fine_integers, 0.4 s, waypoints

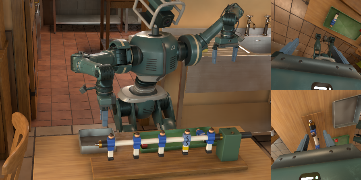R 522 -470 236, 1 1 -100, -98 21 -1, 48. L 345 234 372, 0 0 -100, 0 -100 0, 110. Base. Camera 1870 -972 984, -83 39 -39, 41 91 5
52227,-47043,23625,-19626,24385,-39,4792,34482,23410,37183,31414,23,26,11000,0,0,0

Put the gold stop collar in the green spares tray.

53462,-49776,18131,-19632,24445,-176,4792,34501,23397,37170,31417,22,13,11000,-4,-9,-4
